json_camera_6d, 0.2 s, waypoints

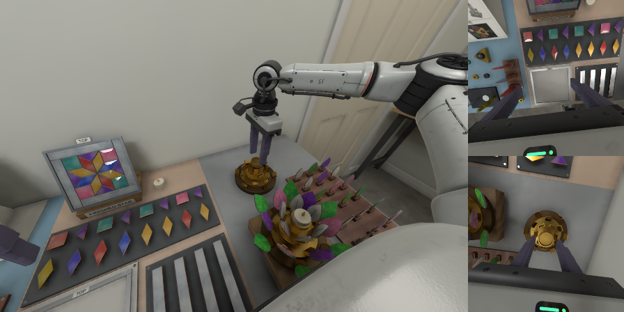R 84 -2 554, 0 75 66, -40 -60 69, 54. L -366 164 205, 0 75 66, 90 -29 34, 128. Base. Camera 477, 0 -75 -66
{"right": {"position": [0.084, -0.002, 0.554], "rotation": [-0.917, 0.266, -0.298, -0.400, -0.603, 0.690], "gripper": 0.054}, "left": {"position": [-0.366, 0.164, 0.205], "rotation": [-0.446, -0.589, 0.674, 0.895, -0.293, 0.335], "gripper": 0.128}, "base": [0.000, 0.000, 0.000]}

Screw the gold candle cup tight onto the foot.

{"right": {"position": [0.084, 0.001, 0.556], "rotation": [-0.916, 0.265, -0.300, -0.401, -0.603, 0.690], "gripper": 0.054}, "left": {"position": [-0.366, 0.164, 0.205], "rotation": [-0.446, -0.589, 0.674, 0.895, -0.294, 0.336], "gripper": 0.128}, "base": [0.000, 0.000, 0.000]}
